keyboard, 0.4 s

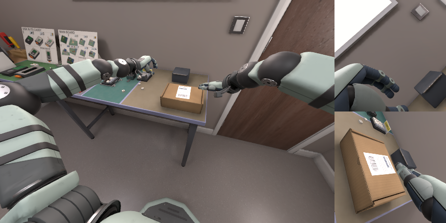R 190 316 388, -3 100 7, -27 -7 96, 24, tips 47 87 63, 23 121 81, 4 127 88, -15 122 81. L -72 266 581, 40 77 50, -33 63 -70, 22, tips 13 -22 105, 19 -56 105, 5 -57 105, -8 -34 56. Base. Head 16 45. Camera 1258, 0 71 70, 100 0 0

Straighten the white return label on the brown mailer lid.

R> d16 r9 s8 k1 e5 middle 0 1 0 ring 0 1 -1
